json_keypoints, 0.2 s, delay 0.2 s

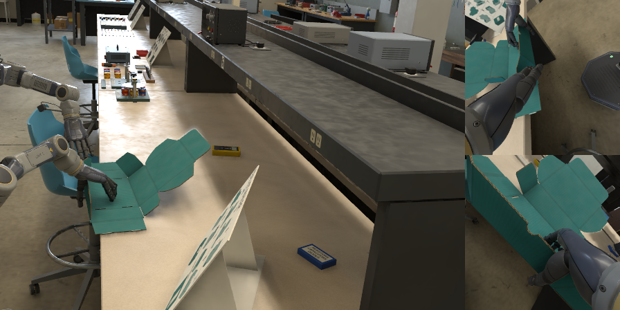R 417 -155 890, 8 2 -100, 96 27 8, 87, tips 15 -3 125, 21 101 126, 4 97 122, -12 90 122, -28 91 109. L 363 183 920, -2 11 -99, -20 97 11, 29, tips 56 -104 74, 26 -143 96, 4 -153 102, -16 -145 97, -40 -122 85. Base. Camera 279 -1758 1623, 33 88 -33, 94 -33 7
{"right": {"points": [407.7, -156.7, 1009.8, 366.0, -169.1, 885.9, 468.2, -140.1, 894.4], "thumb": [15.2, -2.6, 124.6], "index": [20.7, 101.0, 125.7], "middle": [3.7, 96.9, 122.1], "ring": [-12.3, 90.4, 121.6], "little": [-27.6, 90.9, 108.6]}, "left": {"points": [366.2, 170.1, 1039.2, 358.3, 207.1, 922.6, 368.3, 159.0, 917.2], "thumb": [56.1, -103.9, 74.2], "index": [26.5, -143.5, 96.3], "middle": [4.1, -153.3, 102.1], "ring": [-16.0, -144.9, 97.4], "little": [-39.6, -122.3, 85.2]}, "base": [0.0, 0.0, 0.000]}

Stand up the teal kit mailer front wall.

{"right": {"points": [412.8, -157.5, 991.9, 369.1, -169.6, 871.8, 456.9, -145.1, 872.0], "thumb": [15.2, -2.3, 124.7], "index": [20.7, 100.0, 125.7], "middle": [4.5, 90.6, 125.1], "ring": [-12.3, 90.2, 121.6], "little": [-28.0, 92.5, 108.0]}, "left": {"points": [415.5, 99.5, 1062.5, 403.8, 167.9, 961.5, 411.5, 122.8, 942.3], "thumb": [56.0, -104.1, 74.2], "middle": [4.7, -153.8, 101.6], "ring": [-17.8, -144.3, 97.6], "little": [-39.7, -122.3, 85.1]}, "base": [0.0, -0.1, 0.000]}
